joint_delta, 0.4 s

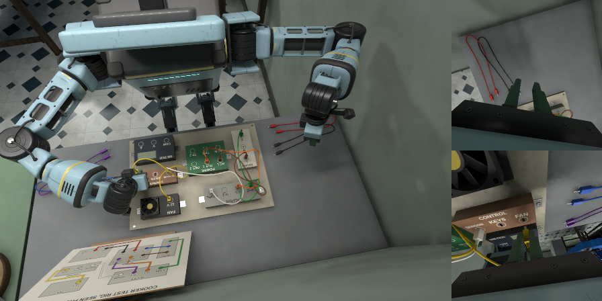R joints 115 39 -99 99 -61 100 60, 391 -192 87, -62 0 -79, 0 -100 0, 11. L joints 147 80 -104 124 87 -103 -78, 410 432 216, 13 23 -96, 87 -49 -1, 25. Torso joints 393. Base. Camera 718 82 932, -40 7 -91, 16 99 0

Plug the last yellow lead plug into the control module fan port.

R496501499500495496498490 B500500500
